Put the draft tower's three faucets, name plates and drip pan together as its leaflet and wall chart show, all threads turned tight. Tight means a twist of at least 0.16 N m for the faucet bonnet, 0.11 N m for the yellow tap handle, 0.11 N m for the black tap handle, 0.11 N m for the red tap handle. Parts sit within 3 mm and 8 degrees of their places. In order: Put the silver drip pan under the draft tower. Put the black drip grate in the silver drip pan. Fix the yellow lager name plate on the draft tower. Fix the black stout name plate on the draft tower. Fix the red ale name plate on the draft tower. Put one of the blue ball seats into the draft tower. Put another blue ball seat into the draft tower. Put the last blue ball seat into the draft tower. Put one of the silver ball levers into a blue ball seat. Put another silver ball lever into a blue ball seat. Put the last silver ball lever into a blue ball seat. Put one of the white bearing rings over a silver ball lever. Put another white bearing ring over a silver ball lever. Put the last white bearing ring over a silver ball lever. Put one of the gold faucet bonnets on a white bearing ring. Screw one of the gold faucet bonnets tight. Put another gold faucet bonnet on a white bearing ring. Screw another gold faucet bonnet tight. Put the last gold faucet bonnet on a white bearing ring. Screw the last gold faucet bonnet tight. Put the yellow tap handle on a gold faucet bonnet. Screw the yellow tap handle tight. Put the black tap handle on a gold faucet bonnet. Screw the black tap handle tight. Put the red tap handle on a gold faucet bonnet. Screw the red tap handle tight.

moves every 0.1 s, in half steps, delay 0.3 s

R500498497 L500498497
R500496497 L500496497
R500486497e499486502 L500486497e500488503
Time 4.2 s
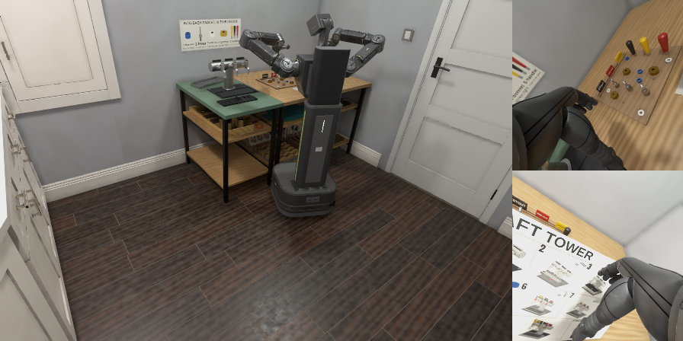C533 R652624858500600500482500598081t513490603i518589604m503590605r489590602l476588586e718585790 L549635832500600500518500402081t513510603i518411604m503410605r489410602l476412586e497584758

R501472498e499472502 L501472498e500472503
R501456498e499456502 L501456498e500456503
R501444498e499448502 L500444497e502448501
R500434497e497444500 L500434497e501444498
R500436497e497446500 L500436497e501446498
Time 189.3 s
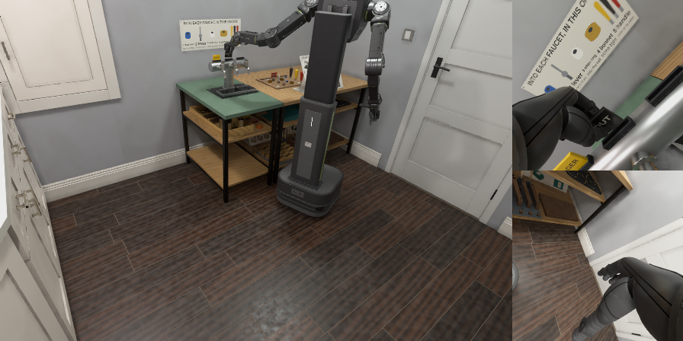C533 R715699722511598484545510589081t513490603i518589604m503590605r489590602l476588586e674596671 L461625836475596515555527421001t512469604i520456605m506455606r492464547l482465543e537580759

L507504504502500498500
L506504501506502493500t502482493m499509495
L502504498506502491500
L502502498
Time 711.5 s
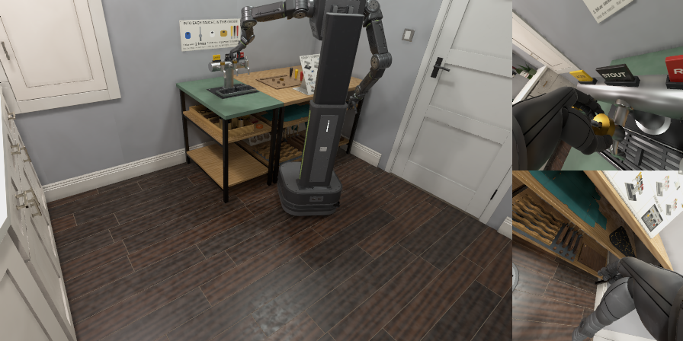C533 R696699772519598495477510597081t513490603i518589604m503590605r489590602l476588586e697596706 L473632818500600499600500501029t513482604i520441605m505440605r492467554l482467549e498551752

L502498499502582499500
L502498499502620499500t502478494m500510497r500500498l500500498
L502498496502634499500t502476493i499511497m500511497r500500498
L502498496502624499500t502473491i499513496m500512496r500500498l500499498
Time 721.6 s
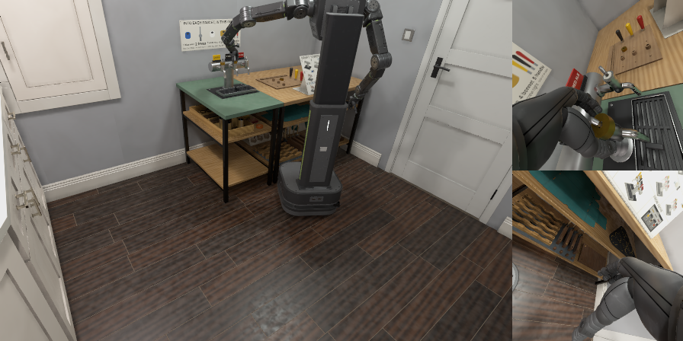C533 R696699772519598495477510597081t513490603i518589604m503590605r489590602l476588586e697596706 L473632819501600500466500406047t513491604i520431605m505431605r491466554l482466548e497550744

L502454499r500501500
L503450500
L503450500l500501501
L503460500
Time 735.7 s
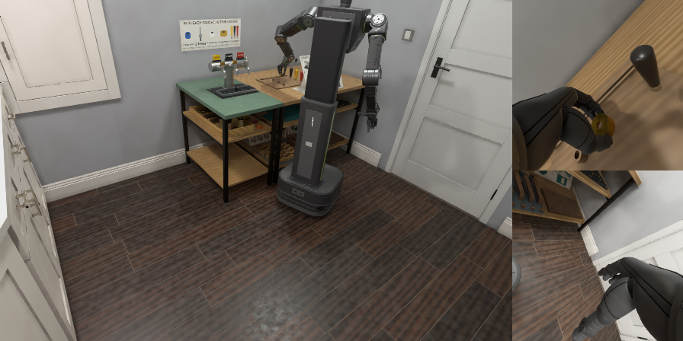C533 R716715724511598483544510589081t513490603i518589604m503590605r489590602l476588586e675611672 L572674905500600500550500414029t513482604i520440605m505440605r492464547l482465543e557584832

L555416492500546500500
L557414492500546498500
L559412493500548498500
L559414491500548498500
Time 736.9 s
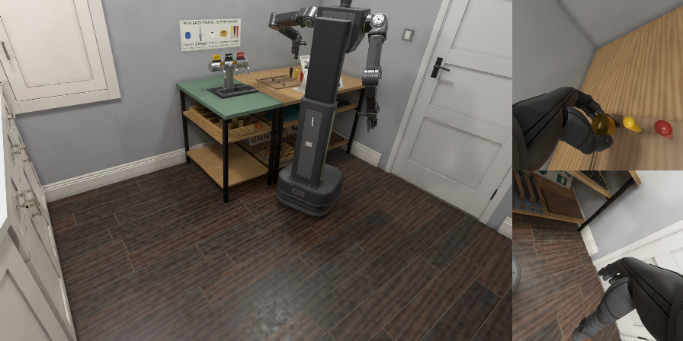C533 R716715724511598483544510589081t513490603i518589604m503590605r489590602l476588586e675611672 L599636902499600500479500402029t513482604i520440605m505440605r492464547l482465543e544563830

L555418492500544498500
L549428493500540498500e508486510
L545434492500536498500
L536444494500530500500
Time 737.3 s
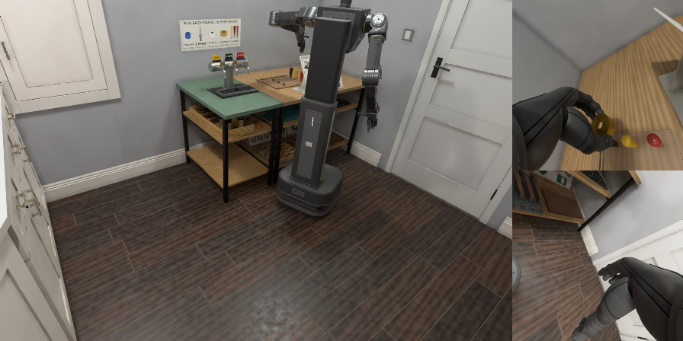C533 R716715724511598483544510589081t513490603i518589604m503590605r489590602l476588586e675611672 L608622901499600500454500411029t513482604i520440605m505440605r492464547l482465543e544560831

L530454494500524500500
L519470496
L511484496500508500500
hold
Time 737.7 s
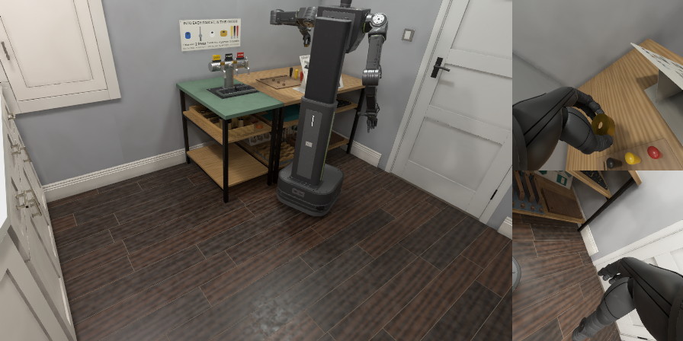C533 R716715724511598483544510589081t513490603i518589604m503590605r489590602l476588586e675611672 L617610900500600500434500425029t513482604i520440605m505440605r492464547l482465543e547558833

hold
hold
B500500501
B497500509
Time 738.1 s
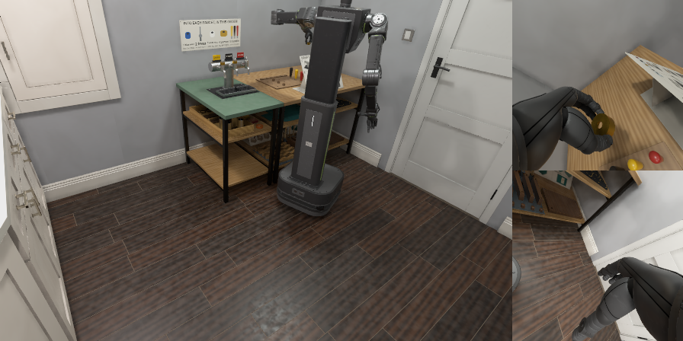C533 R716715724511598483544510589081t513490603i518589604m503590605r489590602l476588586e675611672 L619607900500600500430500428029t513482604i520440605m505440605r492464547l482465543e547558834

B492499524
B486498541
B482497555
B480496564
B479496567
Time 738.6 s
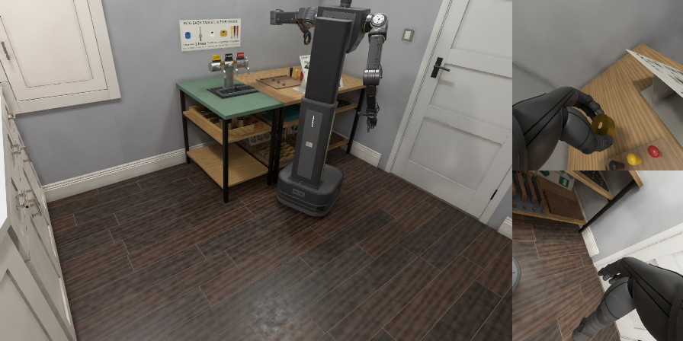C533 R716715726512598484541510591081t513490603i518589604m503590605r489590602l476588586e676611673 L613607899500600500433500426029t513482604i520440605m505440605r492464547l482465543e543558830

B479497564
B482497556
B486497544
B491498529
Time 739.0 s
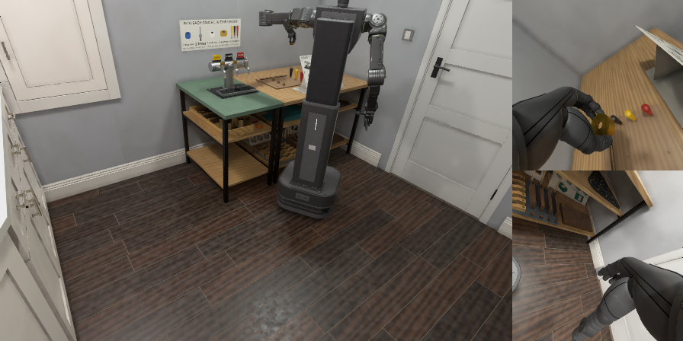C533 R712715732515598486524510597081t513490603i518589604m503590605r489590602l476588586e683611674 L579607884500600500447500415029t513482604i520440605m505440605r492464547l482465543e524558804

B496500514
B498503512
B498508525
B496512542
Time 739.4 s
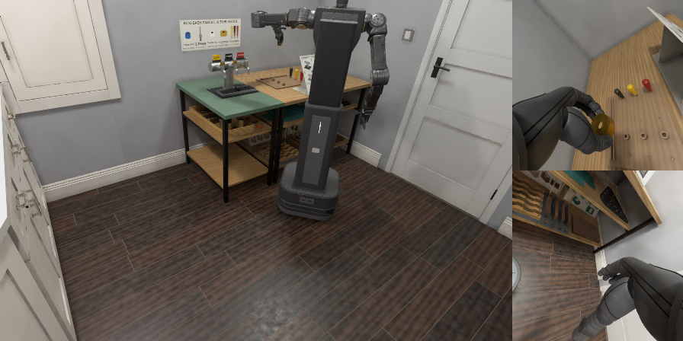C533 R709715737516598489511510599081t513490603i518589604m503590605r489590602l476588586e688611676 L557607869500600500459500409029t513482604i520440605m505440605r492464547l482465543e513558783

B494515556
B493517564
B493518566
B493517563
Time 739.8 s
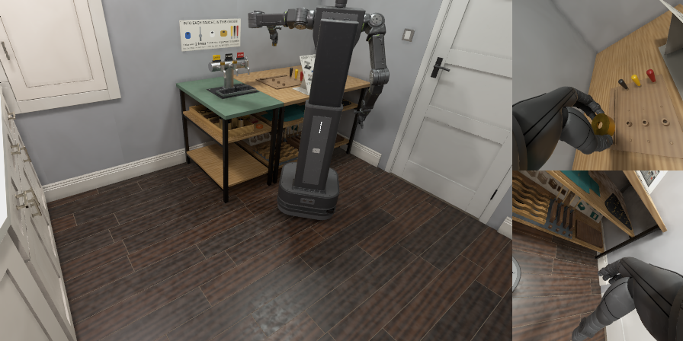C533 R704715744517598489503510599081t513490603i518589604m503590605r489590602l476588586e687611680 L543607865499600500466500406029t513482604i520440605m505440605r492464547l482465543e505558774

B494515556
B496511543
L506496498500500500500t503484496l500499500 B497507527
L506498501
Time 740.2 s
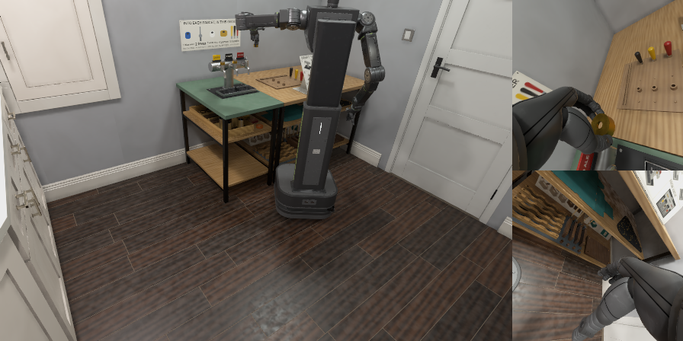C533 R689715756519598493484510598081t513490603i518589604m503590605r489590602l476588586e685611691 L507607844500600500484500401029t513482604i520440605m505440605r492464547l482465543e488558748

hold
hold
hold
hold
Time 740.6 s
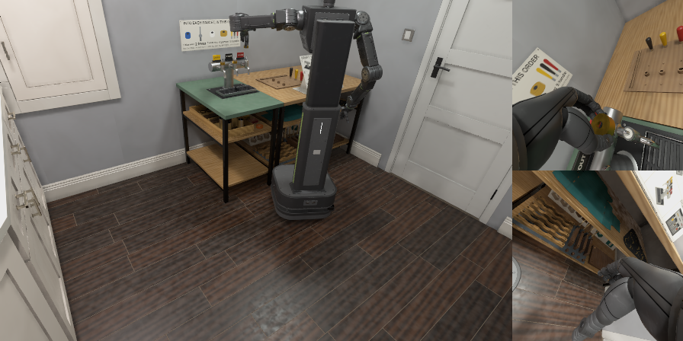C533 R682715761520598495476510596081t513490603i518589604m503590605r489590602l476588586e684611696 L493607832500600500493500400029t514482604i520440605m505440605r492464547l482465543e482558735

hold
hold
Lt500484496
hold
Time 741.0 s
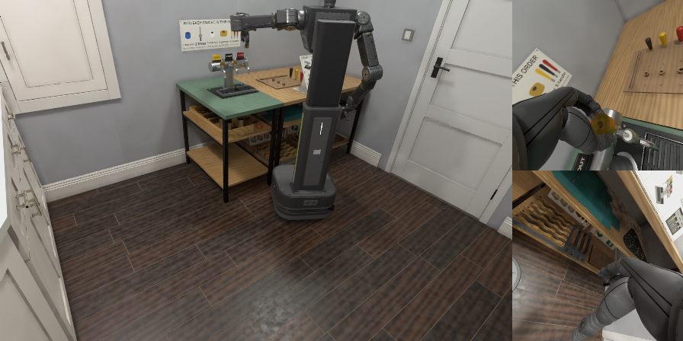C533 R682715761519598495476510597081t513490603i518589604m503590605r489590602l476588586e684611696 L494607833500600500493500400029t514482604i520440605m505441605r492464547l482465543e482558736

R502500499
hold
hold
L502500499500492500500
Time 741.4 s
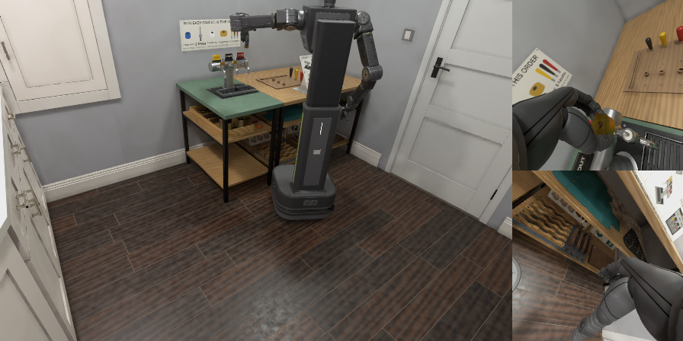C533 R682715761519598495476510597081t513490603i518589604m503590605r489590602l476588586e684611695 L494607833500600500493500400029t514482604i520440605m505440605r492464547l482465543e482558736

L503504500500482500500
L506508501500470500500
L506510501500464500500
L504512502501460502500
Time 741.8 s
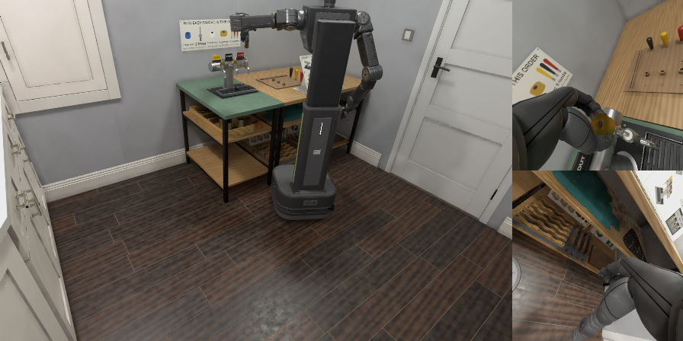C533 R682715761519598495476510597081t513490603i518589604m503590605r489590602l476588586e684611695 L494608833500600500497500400029t513482604i520440605m505440605r492464547l482465543e482558736

L504514502501458502500
L504514502501456502500
L504512502500458500500
L504510502500462500500
